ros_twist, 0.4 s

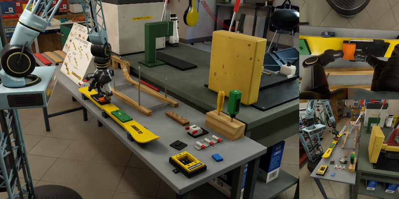R 413 210 77, -1 2 -100, -41 91 2, 28, tips 0 -27 158, 30 126 156, 0 24 160, -30 123 158. Base. Camera 432 -1310 722, 14 91 -40, 99 -16 0

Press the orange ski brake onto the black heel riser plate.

twist: {linear: {x: 0.000, y: -0.001, z: -0.010}, angular: {x: 0.00, y: 0.00, z: 0.00}}
gripper: {position: 0.013}
thumb: {thumb_x: 0.000, thumb_y: 0.000, thumb_z: 0.000}
index: {index_x: 0.000, index_y: 0.000, index_z: 0.000}
middle: {middle_x: 0.000, middle_y: 0.000, middle_z: 0.000}
ring: {ring_x: 0.000, ring_y: 0.000, ring_z: 0.000}
cmd_vel: {linear: {x: 0.000, y: 0.000}, angular: {z: 0.000}}
